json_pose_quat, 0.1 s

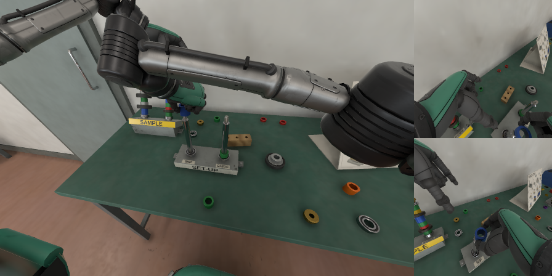R 485 169 246, 37 34 -87, 67 -74 0, 14, tips 15 26 124, 15 67 125, 7 45 62, -10 42 56, -22 41 51. L 597 201 315, -17 -46 -87, -94 34 0, 71, tips 15 12 123, 15 -105 124, 7 -43 75, -10 -40 66, -21 -39 60. Base. Head 13 33. Camera 158 20 445, 71 19 -67, 23 -97 -4
{"right": {"position": [0.485, 0.169, 0.246], "rotation": [0.094, -0.901, -0.349, -0.239], "gripper": 0.014, "thumb": [0.015, 0.026, 0.124], "index": [0.015, 0.067, 0.125], "middle": [0.007, 0.045, 0.062], "ring": [-0.010, 0.042, 0.056], "little": [-0.022, 0.041, 0.051]}, "left": {"position": [0.597, 0.201, 0.315], "rotation": [0.210, 0.554, -0.792, 0.146], "gripper": 0.071, "thumb": [0.015, 0.012, 0.123], "index": [0.015, -0.105, 0.124], "middle": [0.007, -0.043, 0.075], "ring": [-0.010, -0.040, 0.066], "little": [-0.021, -0.039, 0.060]}, "base": [0.000, 0.000, 0.000], "head": [0.231, 0.578]}

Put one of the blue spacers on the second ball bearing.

{"right": {"position": [0.494, 0.176, 0.235], "rotation": [0.095, -0.900, -0.353, -0.239], "gripper": 0.000, "thumb": [0.017, 0.043, 0.120], "index": [0.018, 0.050, 0.120], "ring": [-0.011, 0.042, 0.056], "little": [-0.021, 0.040, 0.052]}, "left": {"position": [0.597, 0.202, 0.315], "thumb": [0.016, 0.012, 0.123], "middle": [0.006, -0.044, 0.075], "little": [-0.021, -0.039, 0.059]}}
